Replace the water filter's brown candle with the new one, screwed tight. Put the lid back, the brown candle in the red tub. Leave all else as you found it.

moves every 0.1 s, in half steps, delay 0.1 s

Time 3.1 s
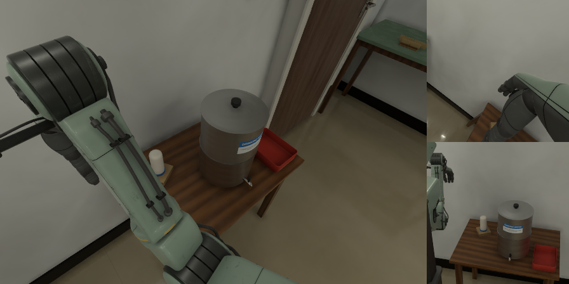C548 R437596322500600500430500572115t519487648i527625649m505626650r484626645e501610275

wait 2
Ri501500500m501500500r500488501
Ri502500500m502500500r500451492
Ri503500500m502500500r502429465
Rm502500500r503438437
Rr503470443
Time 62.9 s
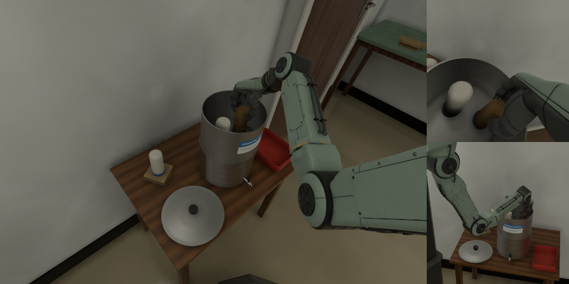C548 R534634408500600500441500581040t519525648i531585650m508584650r487549576e559591301

R500500500500428500500t504539487m500481493r500500497
R500500500498424501500t504538488i497480494m499482493r500501497
R500500500498422501500t504535489i497481495m499483494r500501497
R500500500500424500500t504534490i497482495m499484494r500501497
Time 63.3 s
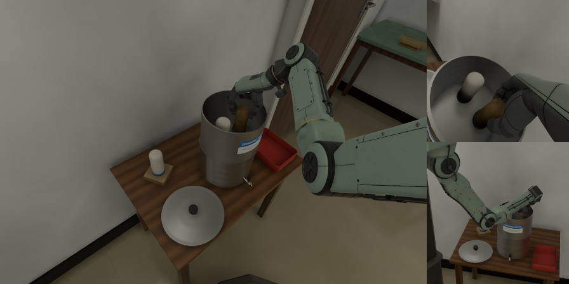C548 R534634408500600500408500538040t519525649i531585650m508584650r487549572e561584315

R500500500500426500500t503533491m500484495r500501497
R500500500500432500500t502532491i498482496m500485495
R500500500500440500500r500501498
R502502499500446500500t502531492i498483496r499502499
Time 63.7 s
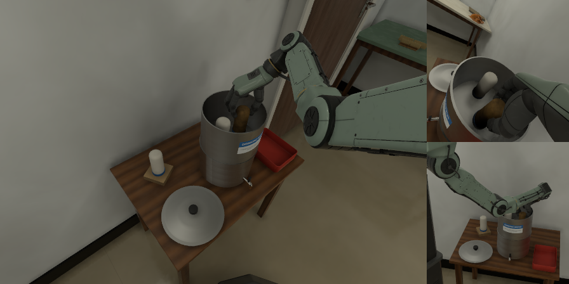C548 R534634408500600500401500483040t520525649i531585650m507584650r487550568e561571332

R502502499500450500500t502530492
R501502502499456498500
R501502502499466498500t502528493i498484496m500486496
R502500499500482500500t502529492i498483496m500486495
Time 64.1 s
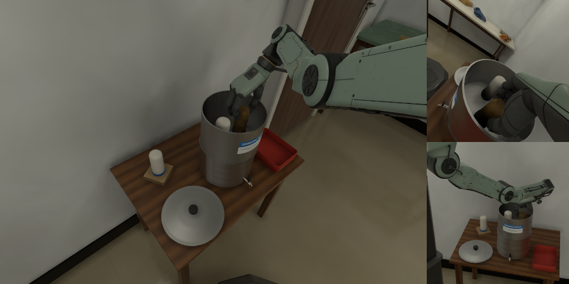C548 R534634408500600500415500448040t520526649i531585650m507584650r486552567e559557345

Rt502530492
Rm500485495
Rt502532491i498482495
Rt501521495i499488497m500490496
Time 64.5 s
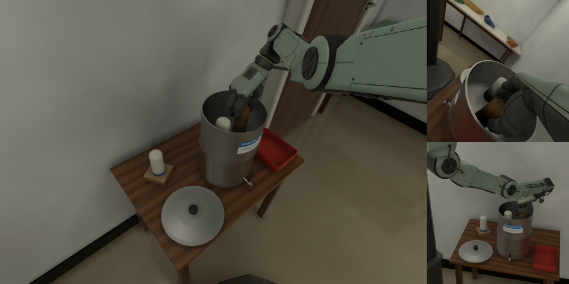C548 R534634407500600500419500441040t519525648i531585650m507584650r486552567e558553347

R501502502499502498500t500505499i500497499m500497499
R501502502499504498500t500499500i500501500m500501500
R502502499500506500500
R502502499500510500500t501499500i499501500m500501500
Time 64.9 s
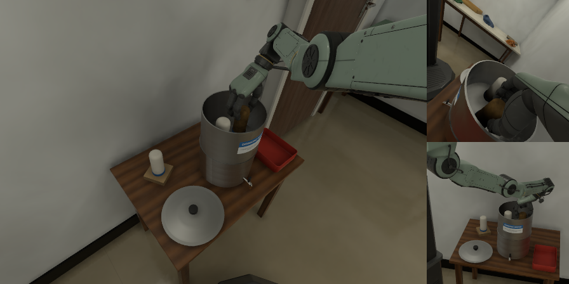C548 R534634408500600500418500442043t519524648i531587650m507586650r486552567e558552348

R501502502500524500500
R500502500500540500500t501497500i500504500m500503500
R500500500502550499500t500494500i500507500m500507500r500498504
R502500499502556499500t500495500r501497508
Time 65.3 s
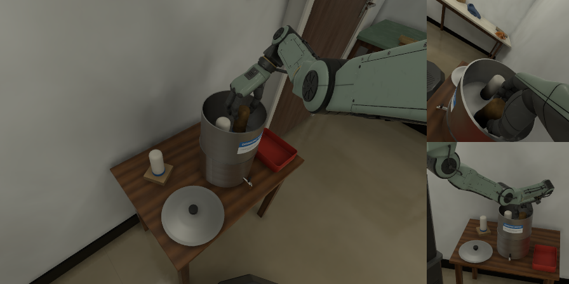C548 R534634408500600499408500461048t520522648i531590650m507588650r486552567e560561341

R500500500501560502500t500498500i500503500m501504500r501497508
R499500498501566502500r501498507
R500500500500570500500t500503500i500498499m501498499r500499506
R500502500500562500500t500506500i500495499m500494499r500500504
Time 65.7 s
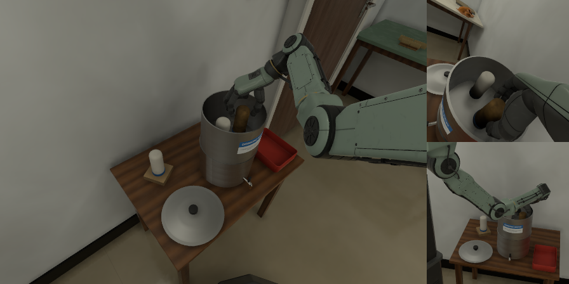C548 R534634408500600500400500508056t519519648i531594650m508594650r487548577e562576327

R500500500501548502500t500509500i500492500m500491500
R499500498503528501500t500510500i500490500m500490500
R500502500502512499500t501506499i500498500m500499500r500500499
R500502500499506498500t502519496i499494498m499494497r500500497
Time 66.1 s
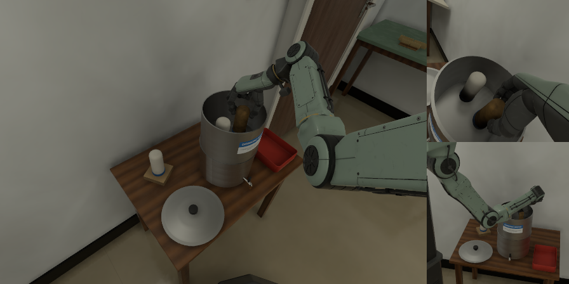C548 R534634408500600500408500538043t518524649i531587650m508586650r487549580e562584315

Rt504533490i498487497m499487495r500500496
R498500501500484500500t505536488i498484496m499484494
R498500501500464500500t505538488i498481496m500482494r500500496
R498500501500444500500i498480495m500482494
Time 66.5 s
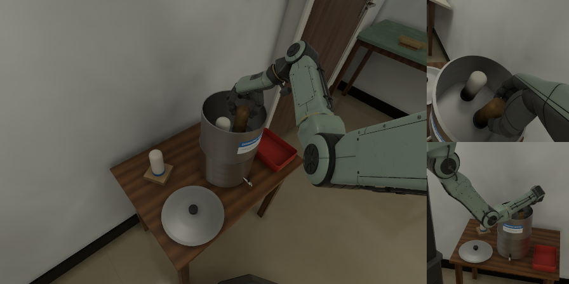C548 R534634408500600500405500532040t519527648i531587649m507586649r487549576e562583316

R497500499500428500500r500500497
R497500499500428500500r500501497
R497498499498436501500
R499498498498442501500t503537487r500501497
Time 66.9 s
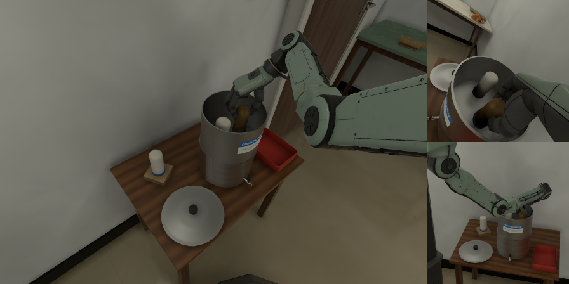C548 R534634408500600500402500483040t520527648i531587649m508585649r487549572e562573330

R500498500500446500500
R498498501500452500500r500501497
R498496501500460500500
R500492500500478500500
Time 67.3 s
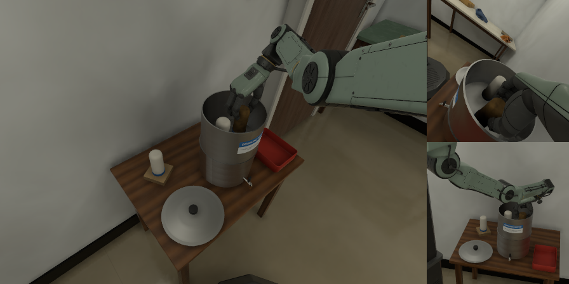C548 R534634408500600500416500446040t519527648i531587649m508586649r487550569e559558344

Rt503537488r499501499
R499494498
R500496500500500500500
hold
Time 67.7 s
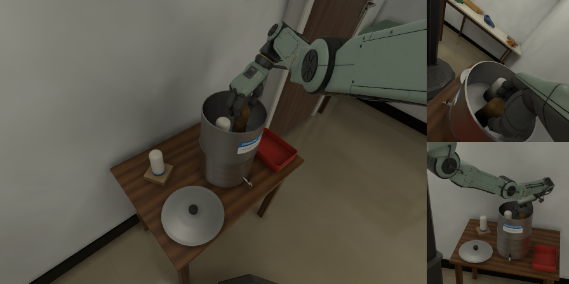C548 R534633407500600500419500441040t519527648i531587649m508586649r486551568e558553347

hold
R500488500500512500500
R500478500500524500500
R501470497500530500500
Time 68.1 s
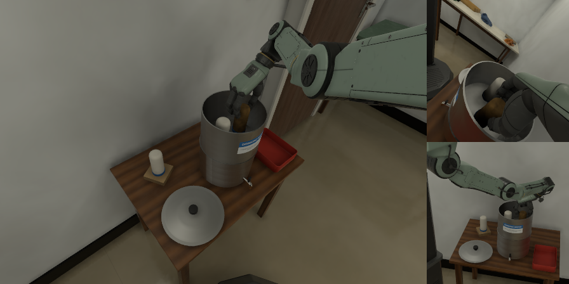C548 R534631408500600500416500446040t519527648i531587649m508586649r486551568e558555345

R501464497500536500500
R501460497500540500500
R500454500498542501500
R500446500498546501500
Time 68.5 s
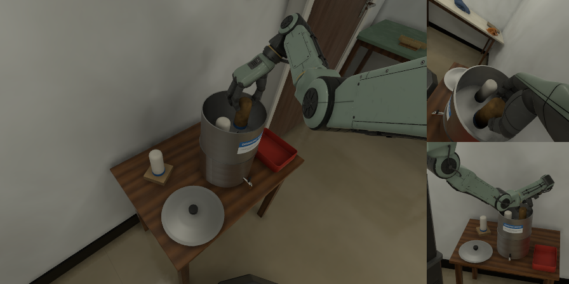C548 R534623408500600500404500472039t518528648i531587649m508585649r486551568e561567336

R500438500500550500500
R500432500500556500500
R500428500501558502500
R502430499501558502500
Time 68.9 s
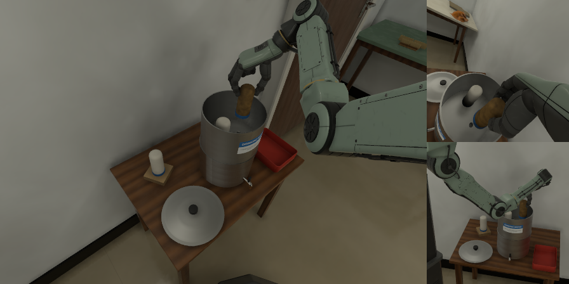C548 R534609408500600500401500511039t518528648i531587649m508585649r486551568e562575328

R508436503499558503500
R516446506498558505500
R531460511498556512500
R543474514500556515500
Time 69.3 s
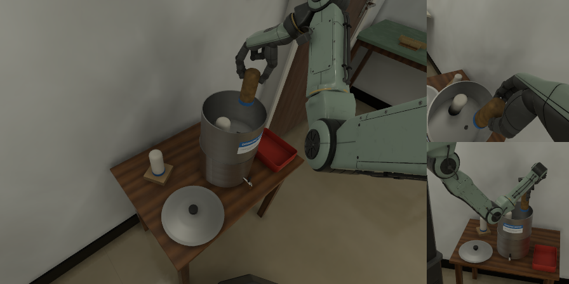C548 R536596409497600500415497553039t518528648i531587649m508585649r486551568e563580322

R553484516501554517500
R558494518501554522500
R563502519501554523500
R563508519501554522500
